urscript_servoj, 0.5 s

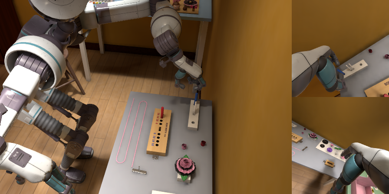R joints 10 71 85 106 83 -111 1, 398 -725 318, 0 0 -100, 99 -11 0, 119, tips 21 -14 152, 30 130 154, 6 130 155. L joints 132 24 -85 107 59 -90 81, 754 -79 145, 1 1 -100, -100 1 -1, 19, tips 24 -31 134, 25 -86 135, 9 -54 93. Torso joints 273. Camera 724 -1035 988, -13 71 -69, 98 17 0
servoj([0.1712, 1.2357, 1.4756, 1.8551, 1.4467, -1.9397, 0.0094]) # right
rq_move(0) # right
set_thumb([0.021, -0.014, 0.152]) # right
set_index([0.030, 0.130, 0.154]) # right
set_middle([0.006, 0.130, 0.155]) # right
servoj([2.2963, 0.4199, -1.4873, 1.8667, 1.0340, -1.5724, 1.4116]) # left
rq_move(214) # left
set_thumb([0.024, -0.031, 0.134]) # left
set_index([0.025, -0.086, 0.135]) # left
set_middle([0.009, -0.054, 0.093]) # left
set_torso([0.273])

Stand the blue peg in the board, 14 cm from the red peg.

servoj([0.1698, 1.2329, 1.4737, 1.8570, 1.4454, -1.9383, 0.0084]) # right
servoj([2.2418, 0.4702, -1.5075, 1.8078, 0.9930, -1.4878, 1.3326]) # left
set_torso([0.274])
